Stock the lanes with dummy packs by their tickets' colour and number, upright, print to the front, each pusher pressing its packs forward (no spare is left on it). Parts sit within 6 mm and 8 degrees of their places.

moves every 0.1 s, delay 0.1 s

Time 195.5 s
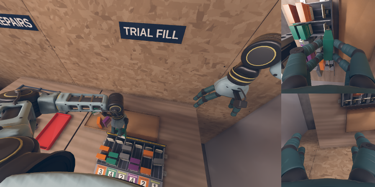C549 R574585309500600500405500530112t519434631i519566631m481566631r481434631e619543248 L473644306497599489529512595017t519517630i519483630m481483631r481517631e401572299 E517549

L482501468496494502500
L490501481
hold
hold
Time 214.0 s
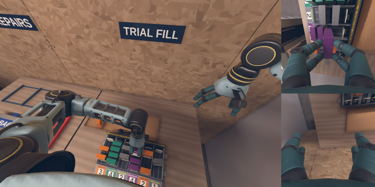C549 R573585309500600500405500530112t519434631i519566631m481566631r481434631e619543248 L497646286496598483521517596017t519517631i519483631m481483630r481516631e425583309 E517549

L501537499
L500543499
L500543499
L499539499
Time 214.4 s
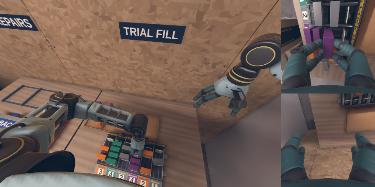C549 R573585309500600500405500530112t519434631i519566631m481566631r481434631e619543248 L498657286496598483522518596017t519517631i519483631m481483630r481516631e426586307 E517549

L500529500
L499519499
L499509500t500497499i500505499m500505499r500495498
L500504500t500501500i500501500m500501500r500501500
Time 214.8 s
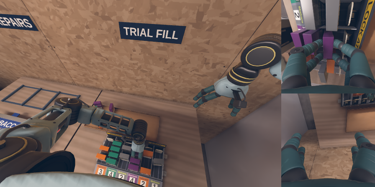C549 R573585309500600500405500530112t519434631i519566631m481566631r481434631e619543248 L498668286496598483522518596017t519517631i519483631m481483630r481516631e428590305 E517549

Lt500502500i500498500m500498500r500502500
Lt500504500i500496500m500496500r500504500
L499498499
L499495499r500504500
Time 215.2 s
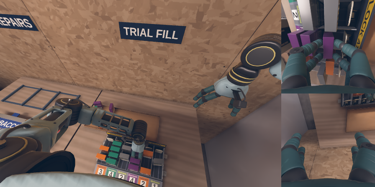C549 R573585309500600500405500530112t519434631i519566631m481566631r481434631e619543248 L498669287496598483522517596023t519520631i519481631m481480631r481519631e428591305 E517549

L498489499t500502500i500498500m500499500
L498483499
L494480504500503500500t500502500i500497500m500498500r500502500
L488481513501508499500i500498500
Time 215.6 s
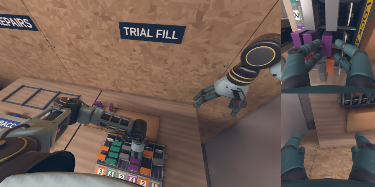C549 R573585309500600500405500530112t519434631i519566631m481566631r481434631e619543248 L498665287496598483522517596028t519522631i519478631m481478631r481522631e427589306 E517549

L480486525501514499500
L473493537502519498500
L467497546502522498500
L465500550502524497500
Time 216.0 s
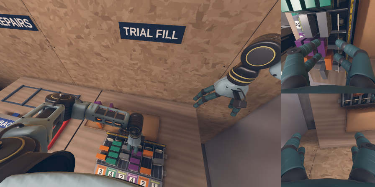C549 R573585309500600500405500530112t519434631i519566631m481566631r481434631e619543248 L492661294495599485535516593031t519523631i519477631m481477631r481523631e422584307 E517549

L464500551502525497500
L464500552502525497500e481479499
L464500552503525498500
L464500552503525498500
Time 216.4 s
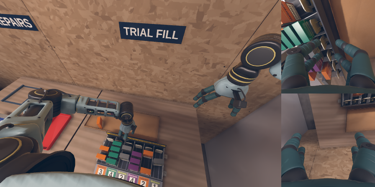C549 R574585309500600500405500530112t519434631i519566631m481566631r481434631e619543248 L481661311495599488560512579031t519523631i519477631m481476631r481523631e414577306 E517549

L465500551503525498500
L465500551503525497500
L464500551503525497500
L464500551503525497500
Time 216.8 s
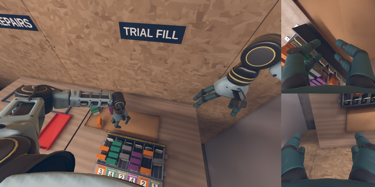C549 R573585309500600500405500530112t519434631i519566631m481566631r481434631e619543248 L469661329495600492580508559031t519523631i519477631m481476631r481523631e409573305 E517549

L464500551503525498500
L465500551503525498500
L465500551503525498500
L465501551503525497500
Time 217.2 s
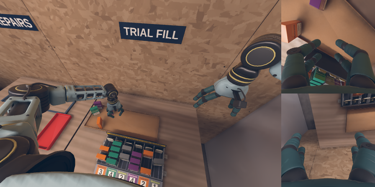C549 R574585309500600500405500530112t519434631i519566631m481566631r481434631e619543248 L457662347497600496594504534031t519523631i519477631m481476631r481523631e408571305 E517549

L468503546503524497500
L472508539503520498500
L480511527502515499500
L489513516
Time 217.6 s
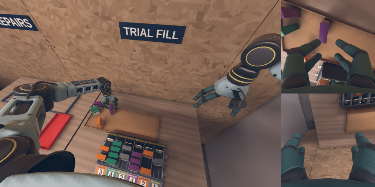C549 R574585308500600500405500530112t519434631i519566631m481566631r481434631e619543248 L445663365500600499600500505031t519523631i519477631m481476631r481523631e412573307 E517549

L496510506501504500500
hold
hold
L500500498
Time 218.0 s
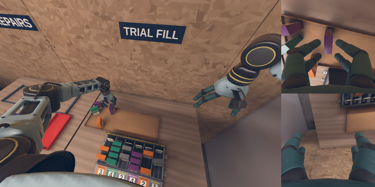C549 R573585308500600500405500530112t519434631i519566631m481566631r481434631e619543248 L443667368500600500600500499031t519523631i519477631m481476631r481523631e414574307 E517549

hold
hold
L500505499500501500500
L500510498500502500500
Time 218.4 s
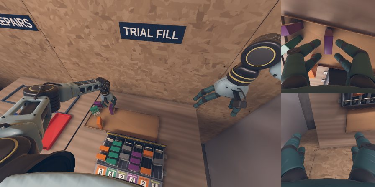C549 R574585308500600500405500530112t519434631i519566631m481566631r481434631e619543248 L443667368500600500600500499031t519523631i519477631m481476631r481523631e414574308 E517549

L500515498
L500516499t500495500i500505500m500504500r500495500
L501513499
Li500505500m500504500r500495500
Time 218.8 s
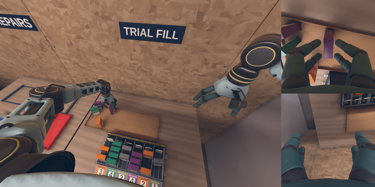C549 R573585308500600500405500530112t519434631i519566631m481566631r481434631e619543248 L443672368500600500600500497027t519521631i519478631m481478631r481522631e416577308 E517549

Lt500499500i500501500m500502500r500499500
Lt500497499i500505498m500505499r500494498
L500496499t500493498i500510497m500510497r500490497
L500490499t500492498i500512496m500511497r500488496
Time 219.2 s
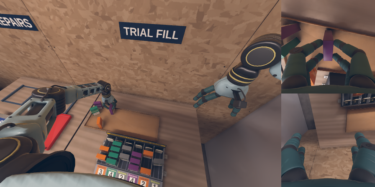C549 R573585308500600500405500530112t519434631i519566631m481566631r481434631e619543248 L443673368500600500600500497020t519518631i519482631m481482631r481517631e418578308 E517549

L500478499
L500465498t500494498i500510497m500509497
L500450498
L501441497r500491497
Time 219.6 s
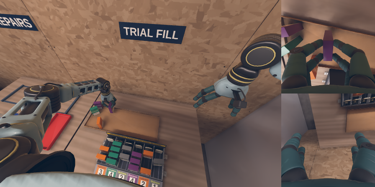C549 R573585308500600500405500530112t519434631i519566631m481566631r481434631e619543248 L443663368500600500600500497017t519516630i519483630m481483630r481516630e412573307 E517549

L505441492500497500500
L510449485499493501500
L518464475498487501500e488482496
L525479466498482502500e493488498
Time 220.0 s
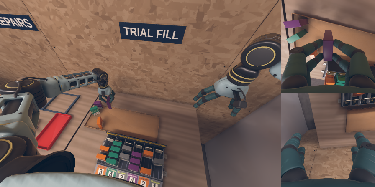C549 R574585308500600500405500530112t519434631i519566631m481566631r481434631e619543248 L445647366500600501600500502017t519516630i519483631m481483630r481516630e406566305 E517549

L531491458497478502500e496495498
L534497454497476503500
L536500452497475503500
L536501451497475503500
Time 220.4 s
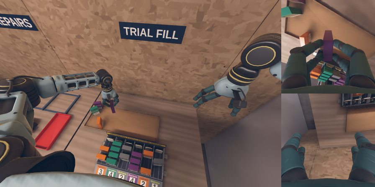C549 R573585309500600500405500530112t519434631i519566631m481566631r481434631e619543248 L456644350496600497595504530017t519516630i519483631m481483630r481516630e404563304 E517549

L536501451497475502500
L536501452497475502500
L536501452497475502500
L536501452497475502500
